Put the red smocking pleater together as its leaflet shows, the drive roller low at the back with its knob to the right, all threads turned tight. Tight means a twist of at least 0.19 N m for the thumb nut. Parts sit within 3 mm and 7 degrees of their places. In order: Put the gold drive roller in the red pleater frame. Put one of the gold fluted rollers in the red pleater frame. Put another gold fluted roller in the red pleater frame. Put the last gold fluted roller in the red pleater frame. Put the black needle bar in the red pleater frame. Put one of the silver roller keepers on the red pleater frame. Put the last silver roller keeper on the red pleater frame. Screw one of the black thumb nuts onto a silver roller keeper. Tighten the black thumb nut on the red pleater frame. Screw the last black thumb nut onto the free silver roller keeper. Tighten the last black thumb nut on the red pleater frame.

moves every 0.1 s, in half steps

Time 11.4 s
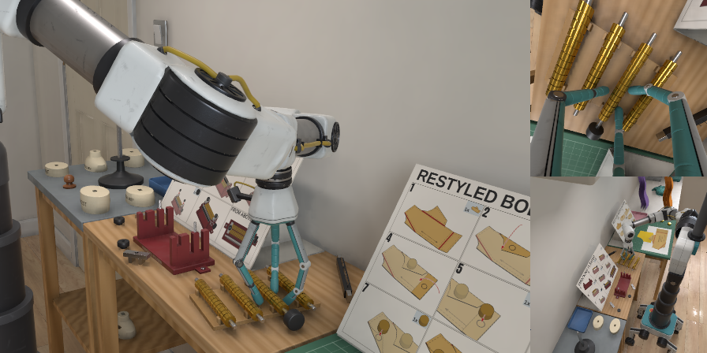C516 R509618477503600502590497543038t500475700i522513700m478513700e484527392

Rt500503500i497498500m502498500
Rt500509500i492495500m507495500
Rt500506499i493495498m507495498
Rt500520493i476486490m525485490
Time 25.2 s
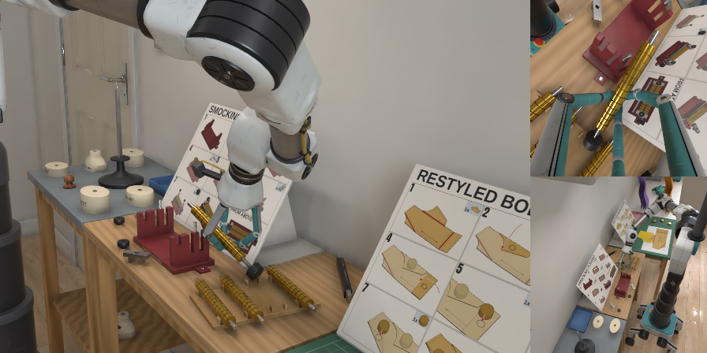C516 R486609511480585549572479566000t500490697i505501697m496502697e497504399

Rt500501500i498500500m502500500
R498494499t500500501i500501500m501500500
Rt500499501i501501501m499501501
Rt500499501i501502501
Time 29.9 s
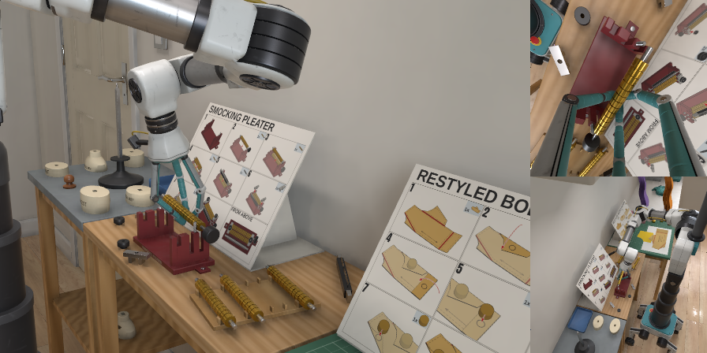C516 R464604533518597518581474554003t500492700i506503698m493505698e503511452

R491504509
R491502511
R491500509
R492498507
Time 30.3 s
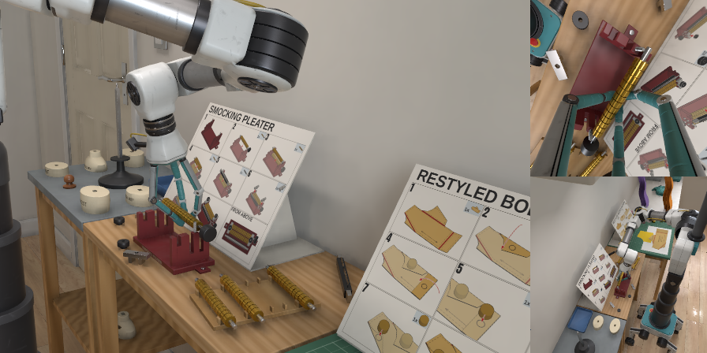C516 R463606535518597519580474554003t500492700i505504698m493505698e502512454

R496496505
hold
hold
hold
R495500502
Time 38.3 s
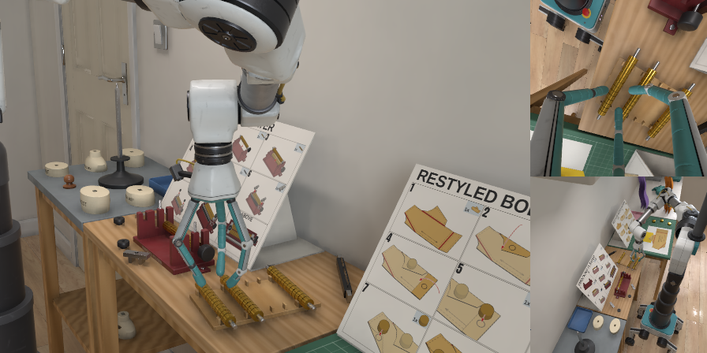C516 R485607472503600502591497542040t500473700i523514700m477513699e496493393

hold
R497512501t500503499i496497499m504498499
R497528501498498499500t500508498i491494497m509495497
R497542501t500501500i500499500m500500501
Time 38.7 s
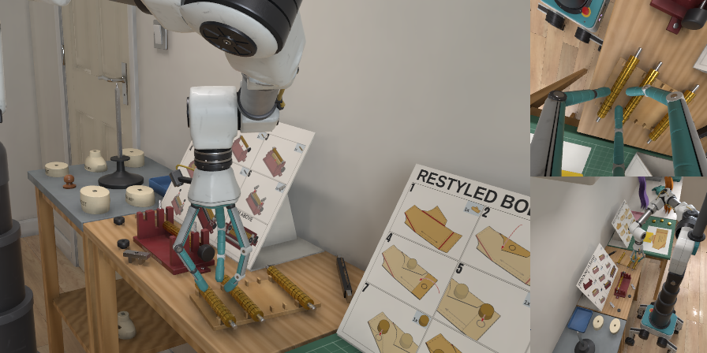C516 R485611471503600501590497543027t500479698i517509698m483510698e496495394

R498546504t500497501i503502501m497502501
R499542502i505503502
R497532501m498501500
R497518501
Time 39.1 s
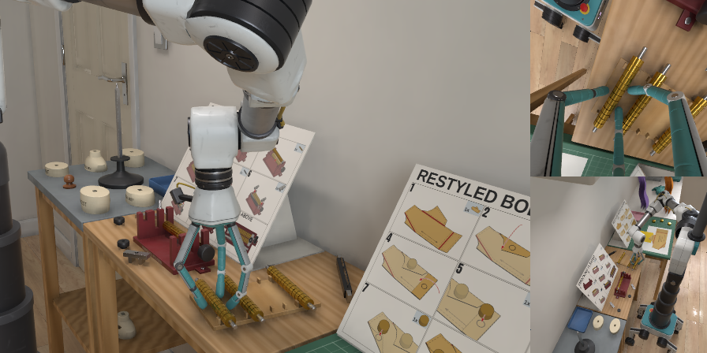C516 R485618472503600501590497543038t500474699i522512700m478513699e497499397

hold
hold
Rt500503500i495498500m505497500
Rt500511501
Ri496498500
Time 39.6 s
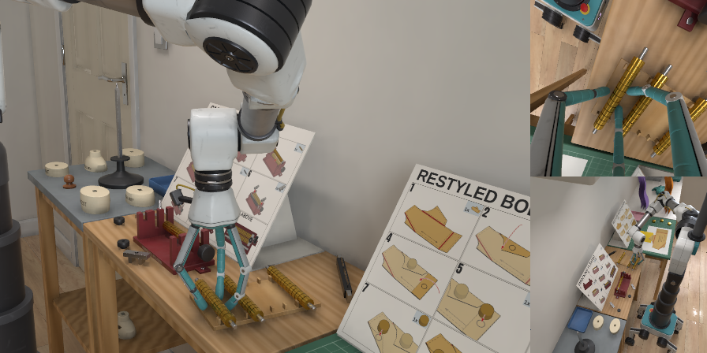C516 R485618472503600501590497543030t500478699i518511700m482511699e497499397

hold
Ri499498499m502497500
Ri498496499m502496500
Ri498495499m503495500
Ri498494498m503494499
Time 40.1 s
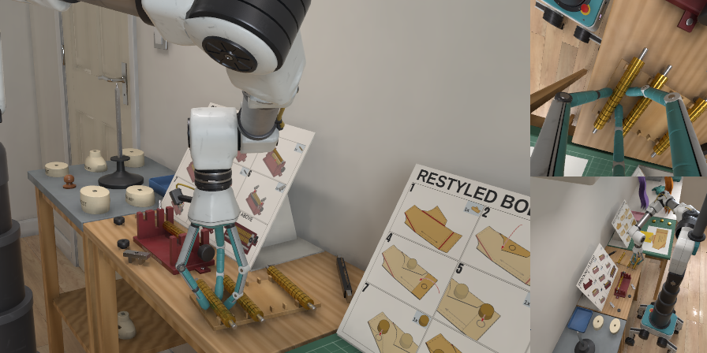C516 R485618472503600501590497543027t500481701i517510700m483510700e497499397

hold
Rm503494497
hold
hold
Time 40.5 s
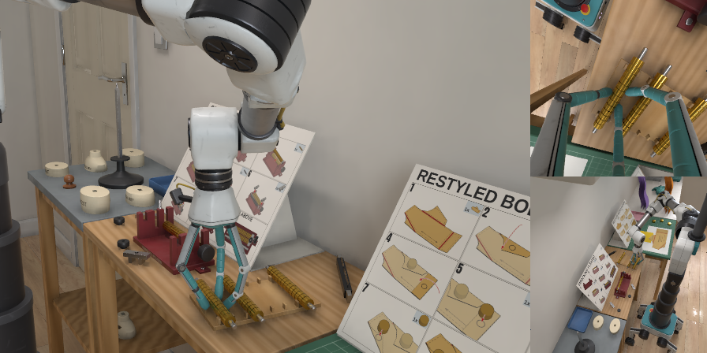C516 R485618472503600501590497543026t500480701i517510699m483509699e497499397

hold
R500498500
R500492500
R500486500
R497478501i500502502m498502502
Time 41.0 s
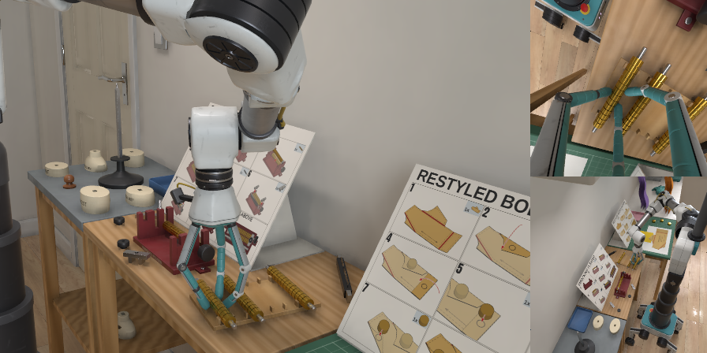C516 R485618472503600501590497543025t500480702i517509699m484508698e497499397

R497470501i501503503m496504503
R497470503t500507499i501504503m495505503
R499478502t500506500i500501500m499501500
Rt500504500i499498498m502498498
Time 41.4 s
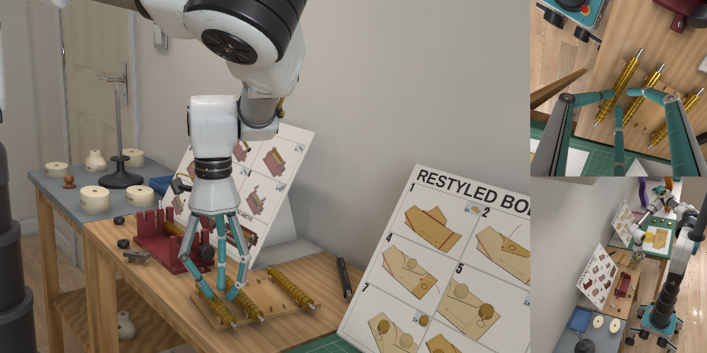C516 R485613472503600501590496543026t500487701i518512701m480513701e497497395

hold
hold
hold
R497500501t500493499i499499500m502499500
R497502501499500502500t500487499i504502500m497502500
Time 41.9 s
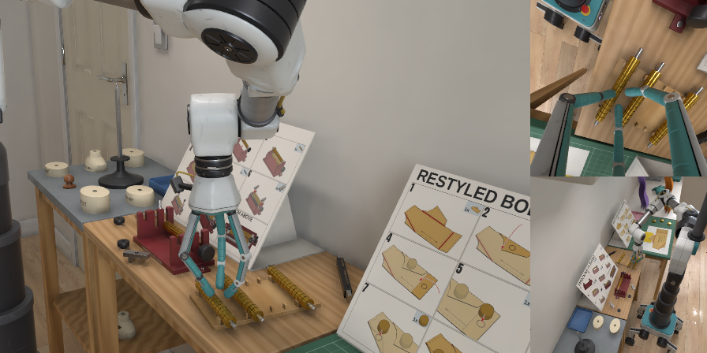C516 R485613472503600501590497543023t500485700i516510699m483510699e497496395

R497504501498500504500t500488499m496502500
R499506502498500505500
R500508500498500505500
R500508500498500505500
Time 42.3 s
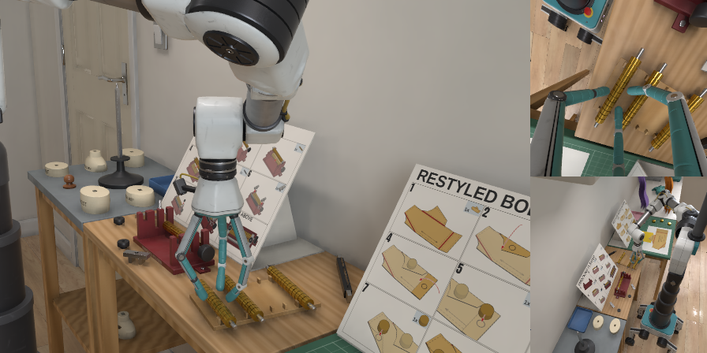C516 R485614472500600499590500543035t500476699i521512700m479512699e497497396

R500510500
R497512501498500504500
R497512501
R497512501
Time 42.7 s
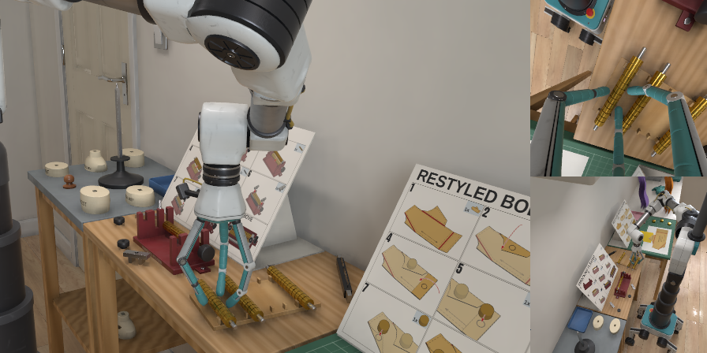C516 R485617471498600498590503543036t500476699i521512700m479512699e497498397

R497510501
R497510501
hold
hold
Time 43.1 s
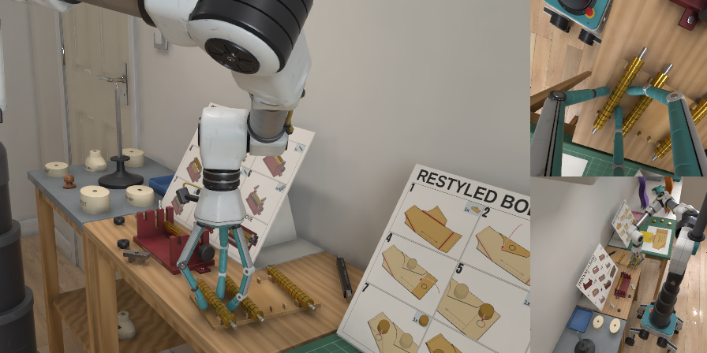C516 R485618472498600499590503543035t500476699i520512699m479512699e498499398

hold
Rt500511500m504498500
Rt500512500i496498500
Rt500512500i493496500
Rt500514499i491494500
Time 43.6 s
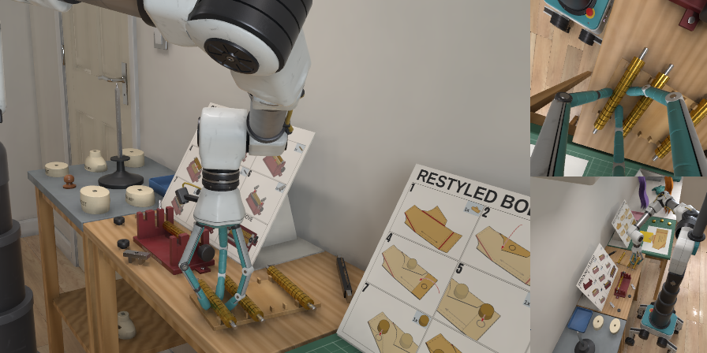C516 R485618471498600499590503543027t500482701i518511700m482511700e497499398

Rt500515498i491494500m502497500
Ri492492499m503495500
Ri494491497m504493499
Ri496490496m505491498
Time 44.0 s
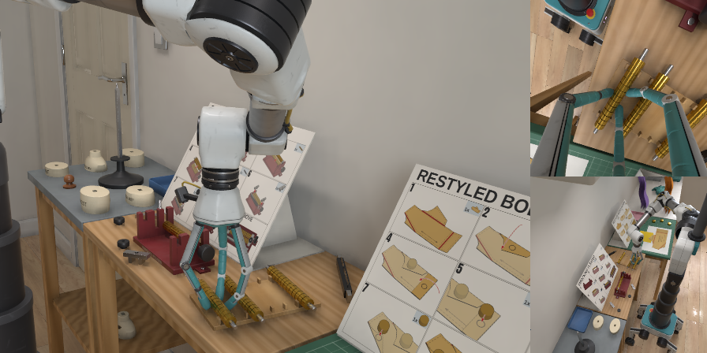C516 R485618471498600499590503543025t500484702i515511701m482512701e497499398

Ri500490496m506490497
hold
hold
hold
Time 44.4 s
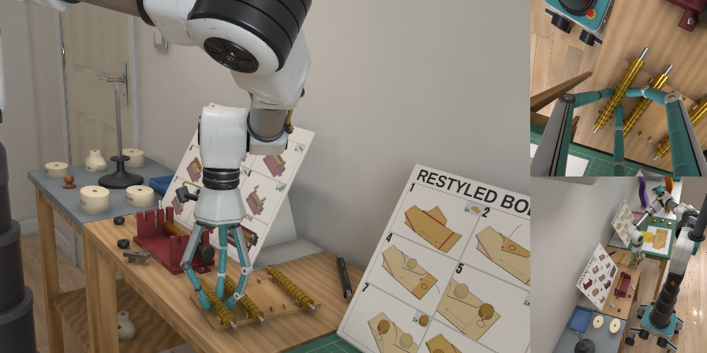C516 R485618471497600498590503543025t500483702i516510699m483511700e498499398

hold
R502500501
R502498501
R500496500
R499494502
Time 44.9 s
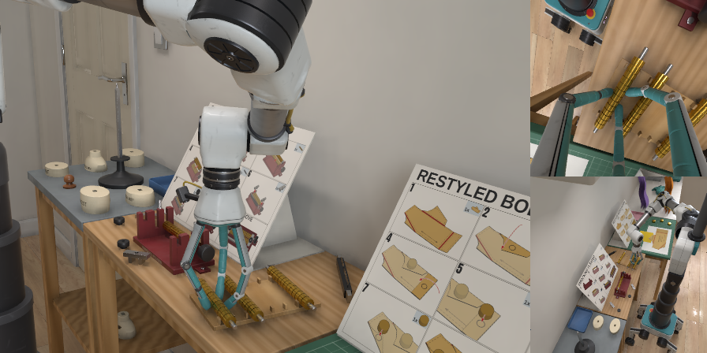C516 R485618471497600498590503543024t500483703i517510699m483510700e497499398

R499492502
R499488502
R499484502i501500501m499500500
R497478501i502500502
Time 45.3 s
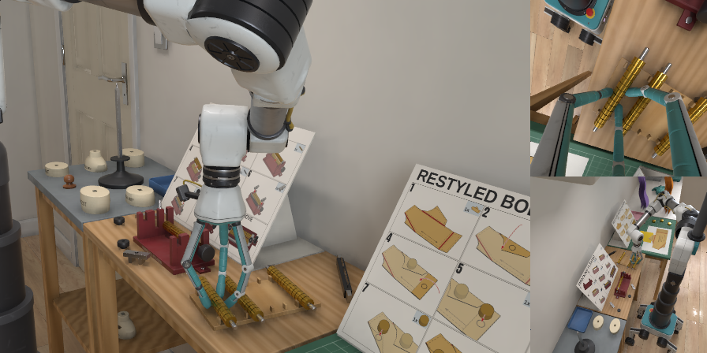C516 R485617471498600498590503543025t500483703i516511699m483510700e497498397

R497476501i503499502m499500499
Ri503495501m499495498
Ri502490499m499489498
R497492501i501486497m500485498
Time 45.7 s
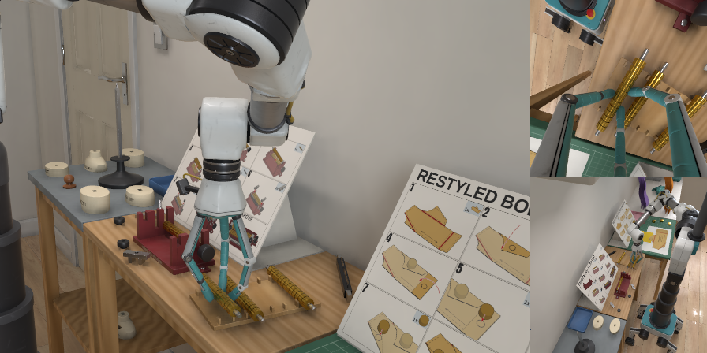C516 R486614471498600499590502543027t500486702i518514701m482514699e497497396

hold
hold
hold
hold
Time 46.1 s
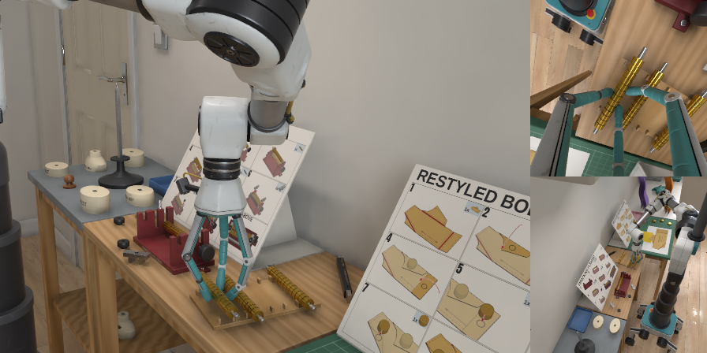C516 R486614471498600499590502543026t500483703i518510700m482510699e497497396

R494478504504500495500
R490460508509498489500
R481446522516498479500
R472442538521496472500
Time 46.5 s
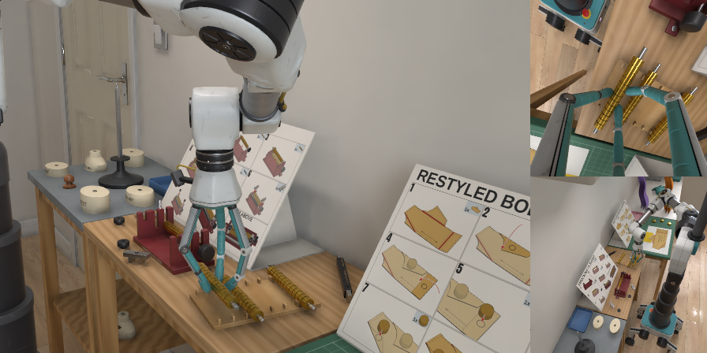C516 R485609473504600504590495544026t500483703i518510700m482510699e496495393

R464446550523496469500
R463450558523496469500
R458456562524496467500
R458460569524494467500e518526552
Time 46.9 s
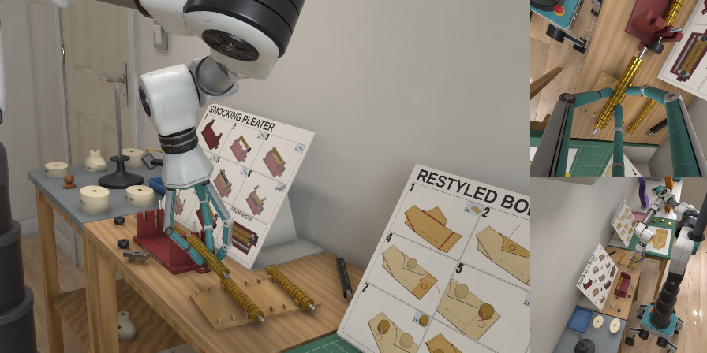C516 R480600484523596519585471543026t500482703i518509700m482509699e497496396

R453462573522494466500e524538573
R453464580522494466500e526548593
R454466582521496468500e524552612
R452472581517496473500e532520655
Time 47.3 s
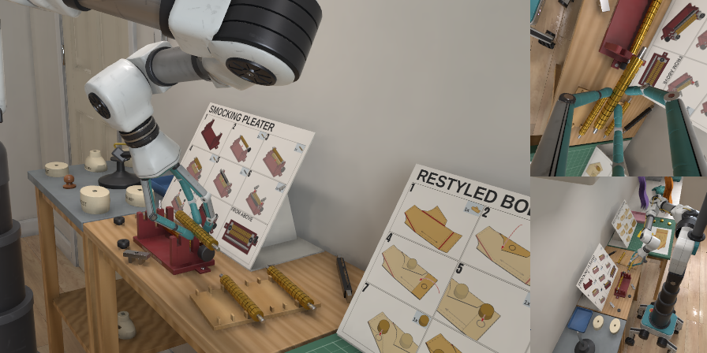C516 R473594498541585532575448541026t500482703i518508699m482509699e502505413

R450474585513496475500e526508679
R450478594511494476500i499502500m500501501e508506693
R446486603507496479500i498504500m501503501e489506702
R443496606503496484500i497504500m501503501e473488708
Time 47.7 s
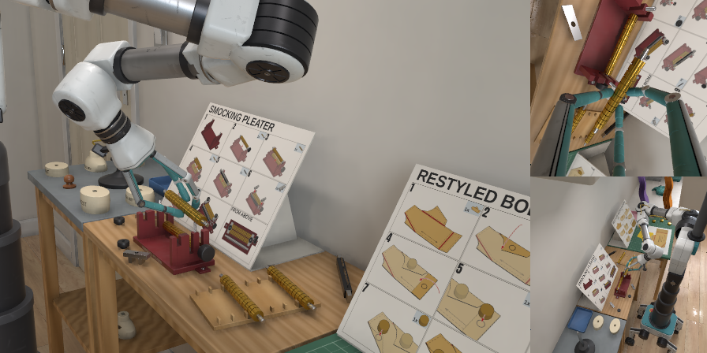C516 R465590515551576540566435538027t500485702i517513700m482513700e504507449

R446512599499496488500i498498500m502498500e461474691
R455532579496496494500i498492499m502492499e459486637
R470546552495498498500i499486499m503487498e469506578
R484548526
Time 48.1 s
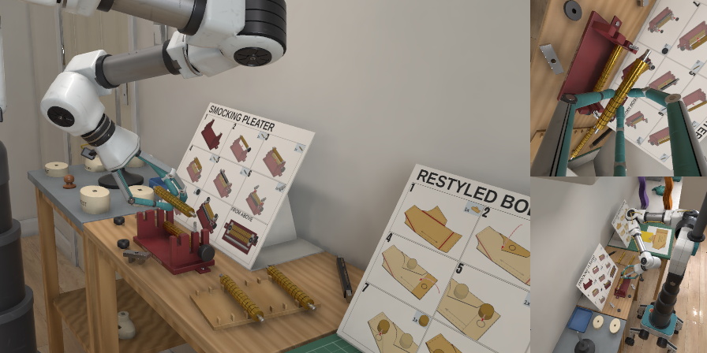C516 R458595531555573540561432540026t500485702i517513700m482513701e496506477

R492538507
R497518501499498502500
Ri499500499m500499499
Ri499500498m500499498
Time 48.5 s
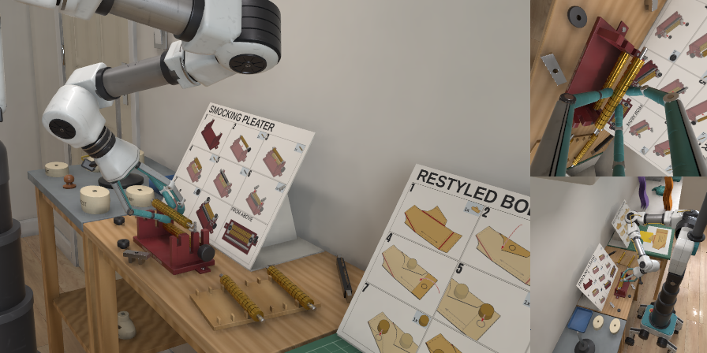C516 R457600531554574540562433541026t500483703i517511700m483511700e495508478

R496498500i499499497m500498497
Ri499495496m501494497
Ri499491497m501491498
Ri500488499m502489499
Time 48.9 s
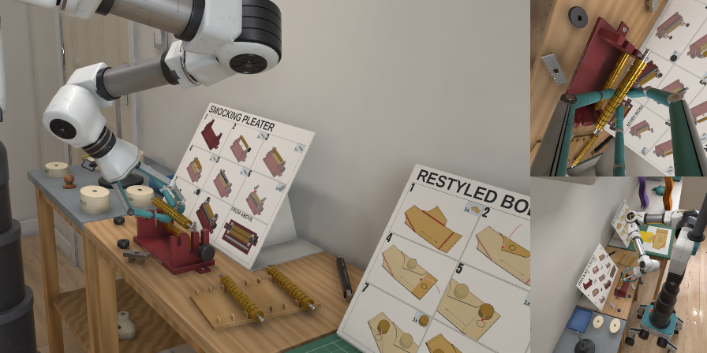C516 R457600531554574540562433542026t500485702i517513697m482512698e495508478

hold
hold
hold
R497510501
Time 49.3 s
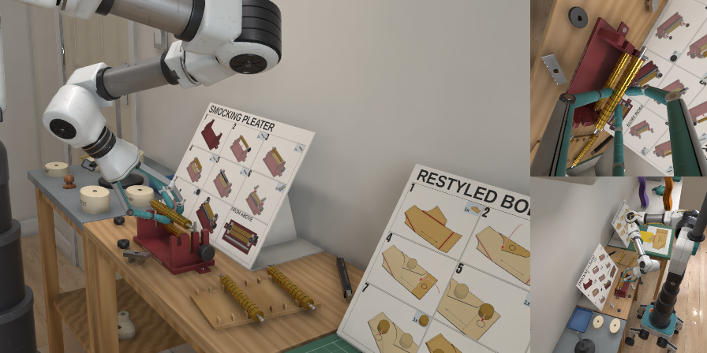C516 R457600531554574540562433542025t500482703i518509698m483510698e495508478

R500524500
R500534500499500497500
R500534500
R497536501i499501502m500501502
